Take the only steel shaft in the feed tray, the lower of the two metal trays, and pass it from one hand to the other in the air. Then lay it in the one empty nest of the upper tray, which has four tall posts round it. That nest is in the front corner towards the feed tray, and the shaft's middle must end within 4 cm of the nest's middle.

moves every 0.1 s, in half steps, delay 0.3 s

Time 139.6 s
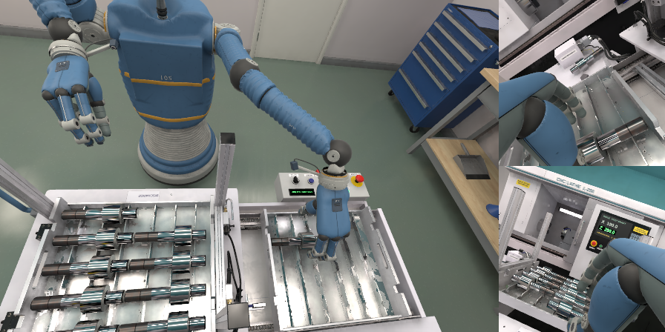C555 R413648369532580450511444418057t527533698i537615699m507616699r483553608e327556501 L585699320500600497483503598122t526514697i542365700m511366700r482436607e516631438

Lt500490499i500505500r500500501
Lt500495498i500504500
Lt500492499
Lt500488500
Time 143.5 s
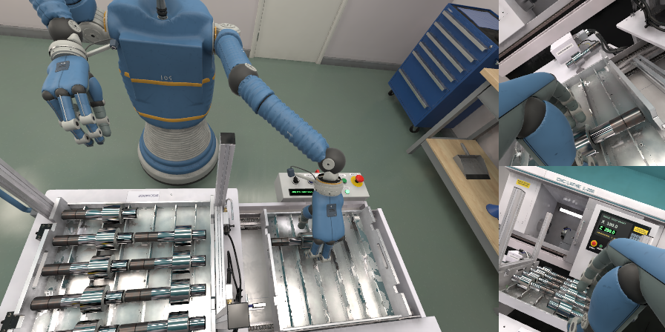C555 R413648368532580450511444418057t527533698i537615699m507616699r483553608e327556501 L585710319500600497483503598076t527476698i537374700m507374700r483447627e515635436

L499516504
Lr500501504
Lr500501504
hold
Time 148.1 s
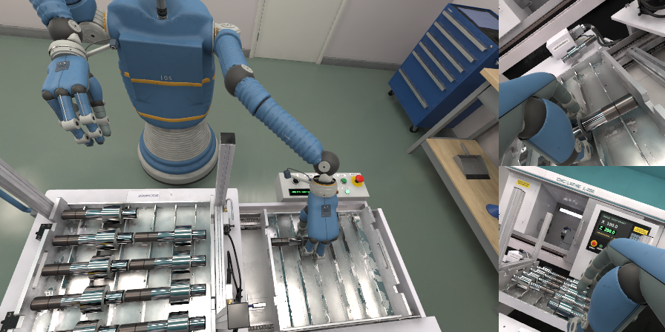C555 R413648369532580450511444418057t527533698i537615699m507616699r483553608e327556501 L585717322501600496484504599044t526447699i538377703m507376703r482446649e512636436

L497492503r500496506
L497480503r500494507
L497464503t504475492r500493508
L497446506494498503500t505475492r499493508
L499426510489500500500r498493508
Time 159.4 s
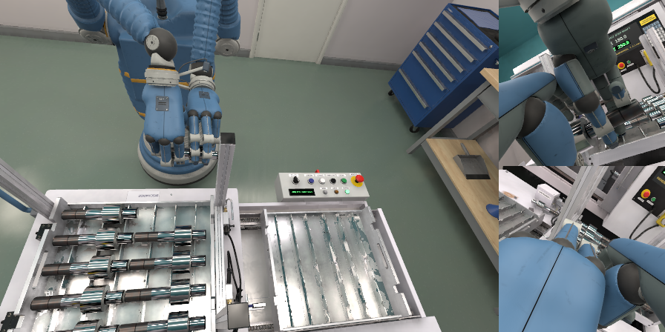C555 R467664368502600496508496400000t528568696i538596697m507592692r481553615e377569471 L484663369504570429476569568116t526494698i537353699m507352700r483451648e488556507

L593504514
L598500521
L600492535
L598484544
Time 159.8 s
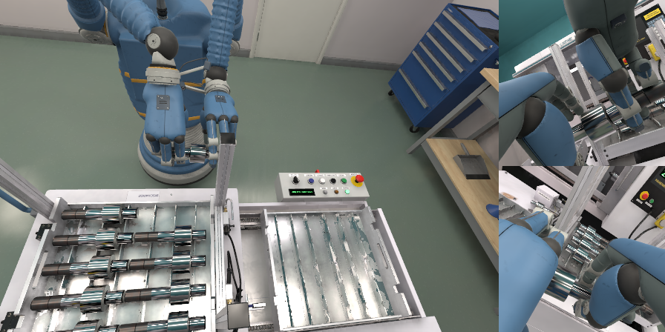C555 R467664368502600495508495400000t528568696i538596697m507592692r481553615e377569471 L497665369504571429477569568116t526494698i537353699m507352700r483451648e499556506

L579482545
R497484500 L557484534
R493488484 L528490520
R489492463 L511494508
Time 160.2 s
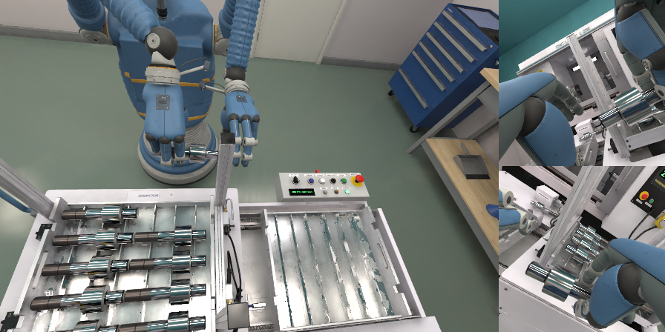C555 R467664368502600495508495400000t528568696i538596697m507592692r481553615e377569471 L514665374503571430477569568116t526494698i537353699m507352700r483451648e516556511

R483496435500500492500
R480500415500500489500 L499496501
R477500401e485554425
R477504398499500487500e489558426
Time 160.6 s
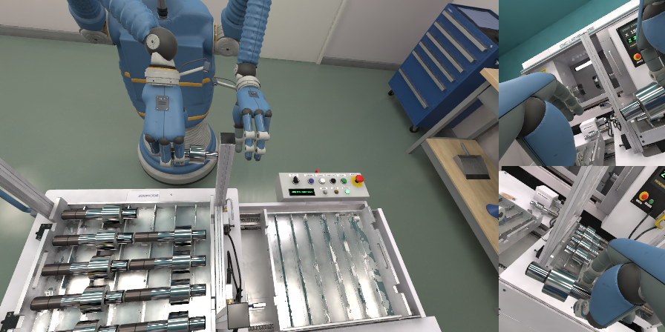C555 R467664366501600495508495400000t527568696i538596697m507592692r481553615e377570469 L522663378503571429477569568116t526494698i537352699m507352700r483451648e523556517

R480506401
R485508408
R492512415496500490500
R497516426
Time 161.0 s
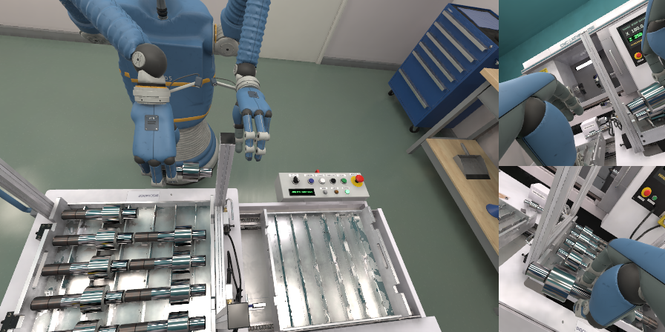C555 R464667350503600497508497400000t527568696i538596697m507592692r481553615e375578458 L522664378504571430477569568116t526494698i537352699m507352700r483451648e522556517

R501514439
R504510456
R504500476
R503490492
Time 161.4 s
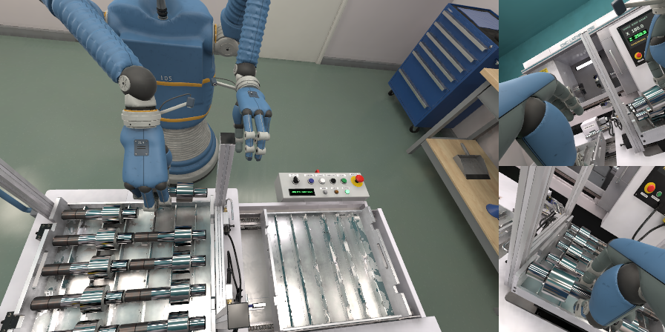C555 R462671334505600498509498400000t527568696i538596697m507592692r481553615e376589447 L522664378504571430476569568116t526494698i537352699m507352700r483451648e522556517

hold
hold
hold
R500496503
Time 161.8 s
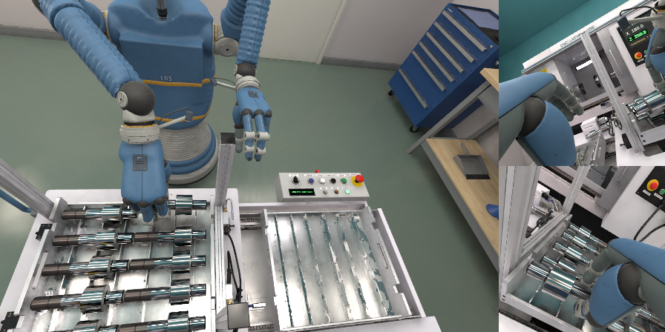C555 R462675328506600497508497400000t527568696i538596697m507592693r481553615e378595443 L522664378504571430476569568116t526494698i537352699m507352700r483451648e522556517

R499508501499498493500e499512490
R499518501e496516487
R497522503499498493500e494516486
R497518503e493518484
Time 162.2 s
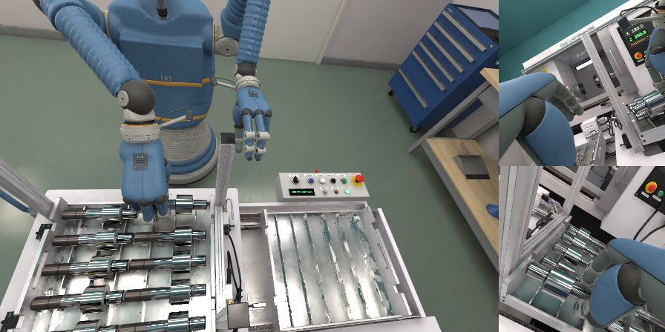C555 R463675328506600496508496400000t527568696i538596697m507592692r481553615e378594443 L522663378504571430477569568116t526494698i537352699m507352700r483451648e522556517

R497514503e494518486
R497512503e497518486
R499510504e499518487
R497510503e499518487
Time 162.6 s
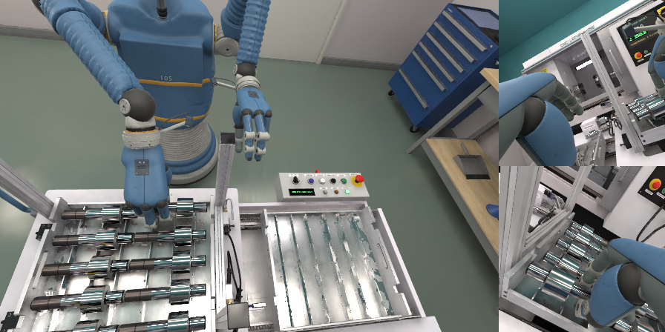C555 R463682327507600496510495401000t527568696i538596697m507592692r481553615e378595442 L522664378504571430477569568116t526494698i537352699m507352700r483451648e522556517

R499508504e497518486
R497500503e496516487
Re496514490
R497486503500500494500
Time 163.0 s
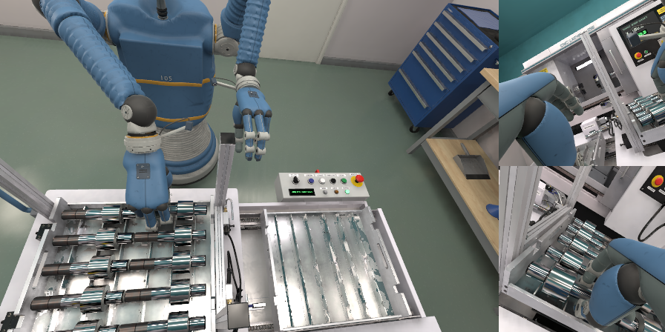C555 R463686328507600496510495401000t527568696i538596697m507592692r481553615e378596442 L522664378504571430476569568116t526494698i537352699m507352700r483451648e522556517

Rt503518493r501500505
Rt504517494r502501507
Rt499491503i500506500m500506499r502503508
Rt498486504i499506500m501506499r502503508
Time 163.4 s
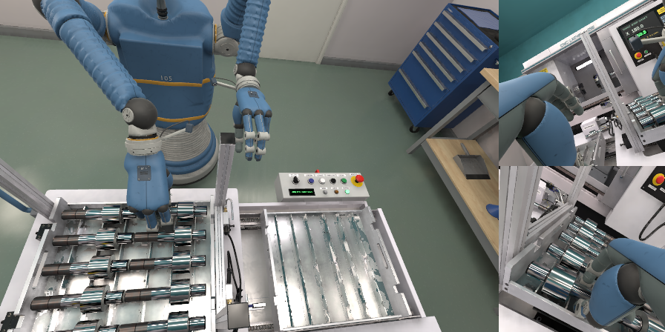C555 R463688328507600496509495401000t528568696i538596697m507592692r481553615e378597442 L522664378504571430476569568116t526494698i537352699m507352700r483451648e522556517

Rt497480505i499506500m501506499r500503508
Rt497479504i499506499m502506499r499500506
Ri500506499m501506498r499497502
R496502510t498486501i501506499m500506498r499496501
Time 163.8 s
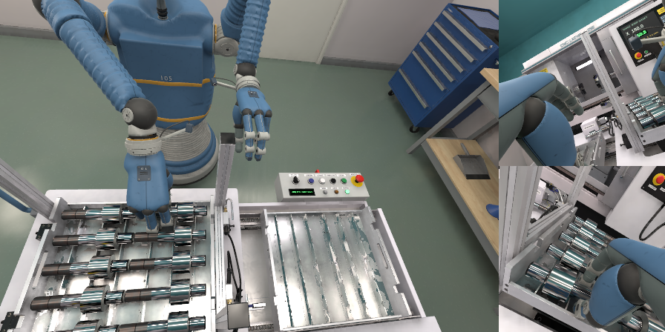C555 R463687327508600496509495401010t527565697i538601697m507599694r484554621e378597442 L522663378504571430476569568116t526494698i537352699m507352700r483451648e522556517

Rt498490500i501501499m498506498r500496500
Rt498493500i501498500m497506499r500497502
Rt500500499m497504499
Rt502505498m497501500
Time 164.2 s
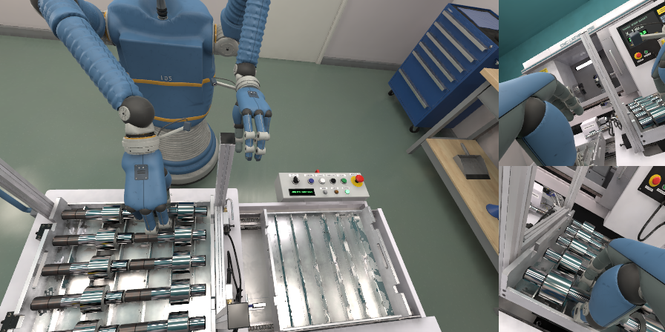C555 R463685326510599495509494401021t526559699i537608696m509603692r483552626e377596442 L522663378504571430477569568116t526494698i537352699m507352700r483451648e522556517

R494506508t503509498m499497502
Rt505512498i500498499m500494501
Rt506514498i500496499m503494502
Rt506514498i499494498m503492499
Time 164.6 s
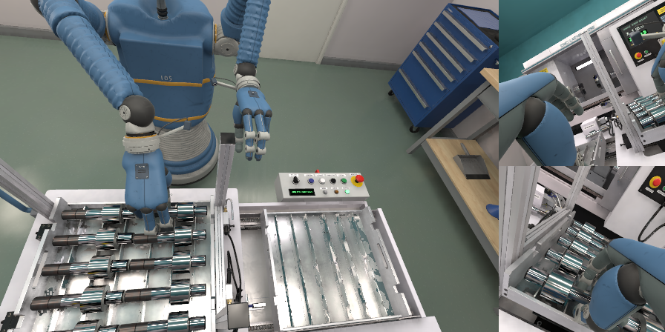C555 R463685327510599495509494401021t525561696i538607696m506607691r483549628e377596442 L522663378504571430476569568116t526494698i537352699m507352700r483451648e522556517

Rt506515497i499491497m503490496
Rt504500500i499502499m502498498
Rt503493499i500506499m501501498
Rt502494498m499506499
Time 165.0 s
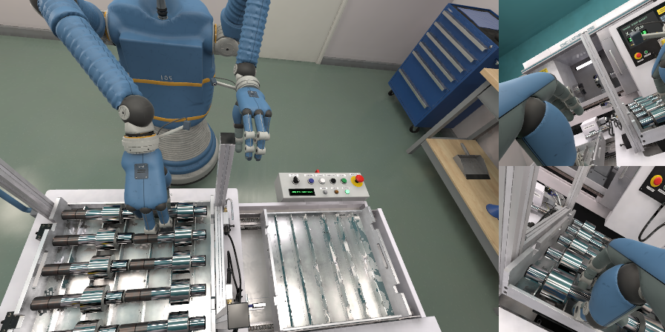C555 R463685327509599495510495401020t528563698i539608696m507608695r483549628e377596442 L522663378504571430477569568116t526494698i537352699m507352700r483451648e522556517

Rt501495497i501508500m497507499
Rt499490499i501503501m496509501
R500502506t497480503i501500501m496511503
Rt497478505m496508503
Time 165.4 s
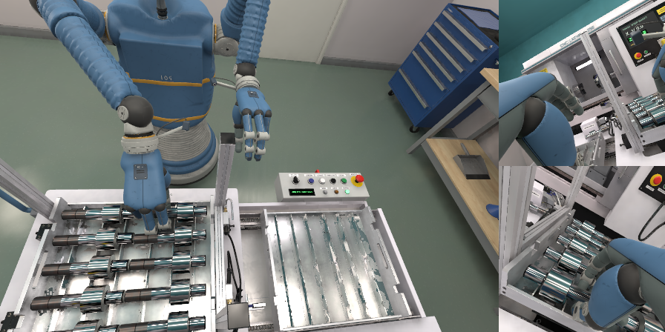C555 R462686327510599495509494401023t529562697i538613695m509608693r483549628e377596442 L522664378504571430477569568116t526494698i537352699m507352700r483451648e522556517

Rt498482506i500498500m498505503
Rt499485505m501500502
Rt501489505m504496502
Rm504493500
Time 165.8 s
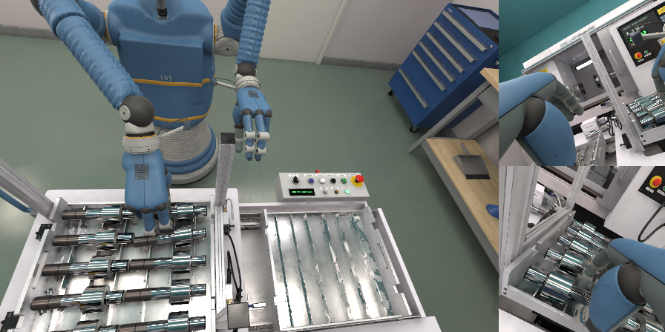C555 R463685327509599495509494401030t528560695i539615696m504615695r483549628e377596442 L522664378504571430476569568116t526494698i537352699m507352700r483451648e522556517

Rt500488504m503492498
Rt498482505m500498498
Rt497478504m499502498
R499506510t495474504m497505498
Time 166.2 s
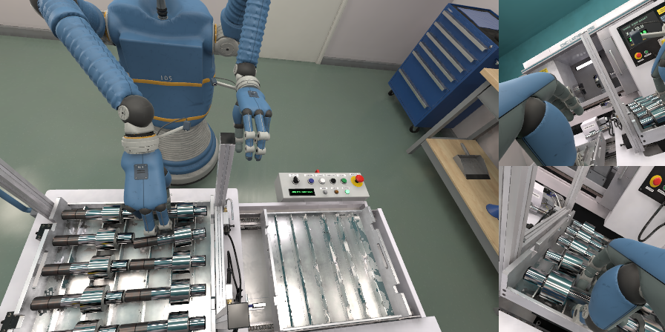C555 R463685327510599495509494401029t528559697i539614696m507612697r483549628e377596441 L522663378504571430476569568116t526494698i537352699m507352700r483451648e522556517

R499494513t495479502m498504499
R499476513t495484501m499501500
R497452514t496488500m501499501
R497434514t497489500
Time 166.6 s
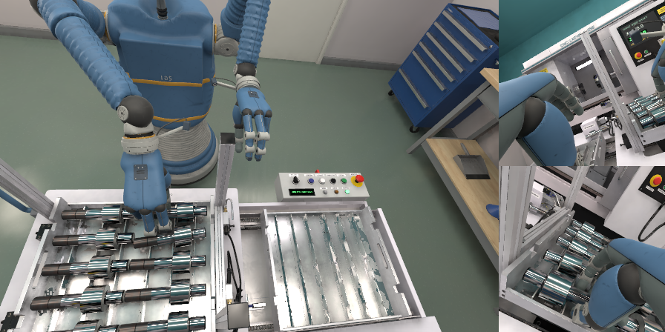C555 R463685326510599496509495401030t528557699i539614696m507611694r483549628e377597441 L522664378504571430476569568116t526494698i537352699m507352700r483451648e522556517

R494424514497498500500t500491500e500490508
R491420514493500499500t502502499i499499501m500499501e496476518
R483414534484500496500t503508499i499496501m500497502e482440547
R473414558475500494500t502510500i498494501m500496502e470408578
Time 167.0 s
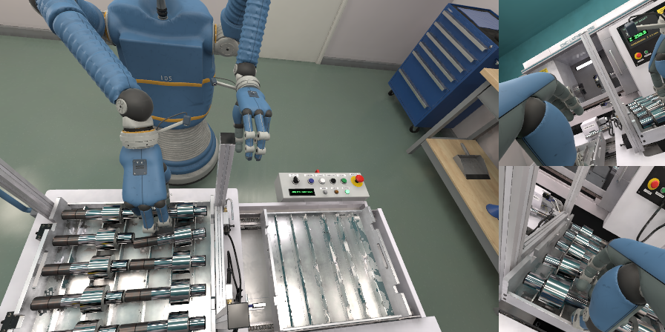C555 R463677328509599496509495401042t524546699i539614696m507612695r483549628e376594443 L522663379504571430477569568116t526494698i537352699m507352700r483451648e522556517

R462414578466500491500i499496501m501497502e457392602
R457420590462502493500t500504500i499498501m500500502e453398609
R456426592462502493500i500501502m500501503e453418600
R462434589465502493500m500501502e466432599
